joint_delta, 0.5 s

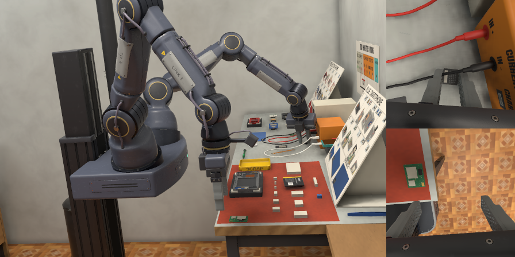R joints 9 20 -27 116 -13 35 -23, 348 -398 871, 1 0 -100, 0 -100 0, 87. L joints 15 58 5 72 -63 50 -80, 603 389 797, 12 39 -91, 95 -30 0, 23. Torso joints 506. Base. Camera 486 -1441 1286, -18 96 -22, 98 16 -10

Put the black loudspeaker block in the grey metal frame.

L493494498513499500510497 B500500500
